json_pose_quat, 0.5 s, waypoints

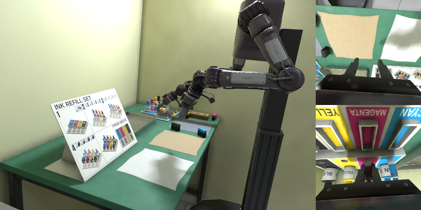R 597 -245 59, 71 3 -71, -3 100 0, 16. L 319 252 171, 34 -3 -94, 8 100 0, 55. Base. Camera 106 1344 499, 29 -93 -25, -94 -32 9
{"right": {"position": [0.597, -0.245, 0.059], "rotation": [0.382, -0.014, 0.924, 0.008], "gripper": 0.016}, "left": {"position": [0.319, 0.252, 0.171], "rotation": [0.174, 0.041, 0.984, -0.008], "gripper": 0.055}, "base": [0.000, 0.000, 0.000]}

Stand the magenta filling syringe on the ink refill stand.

{"right": {"position": [0.596, -0.245, 0.059], "gripper": 0.040}}
